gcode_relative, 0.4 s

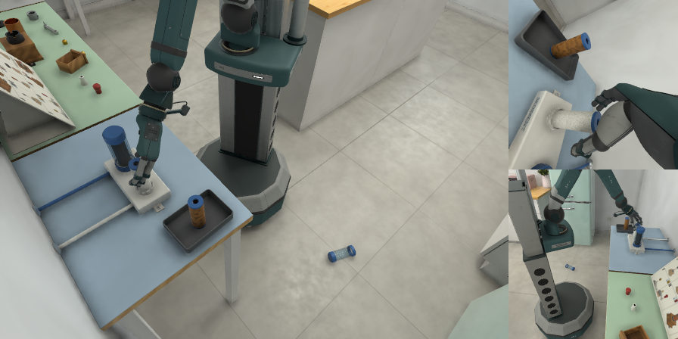R 627 -65 924, 27 -46 -85, 87 50 1, 80, tips 15 -1 125, 21 94 125, 4 94 125. Base. Camera 1016 343 1566, -60 -15 -78, -32 95 6

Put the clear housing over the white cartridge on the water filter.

G91 G1 X-4.4 Y9.1 Z15.9 A-0.1 B0.0 C0.4 S80.2
